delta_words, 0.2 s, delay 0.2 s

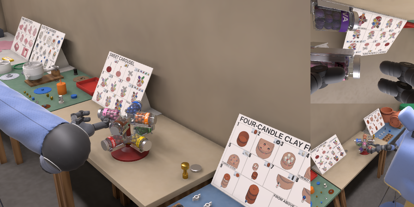R -289 728 1505, 33 3 94, -95 -1 33, 50, tips 0 -37 160, 15 35 161, -15 36 161. Base. Camera 899, -2 41 91, 100 5 0

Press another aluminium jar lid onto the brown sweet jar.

R left 4 up 5 near 21 close 1t500501499i500500499m500499499 B500500500
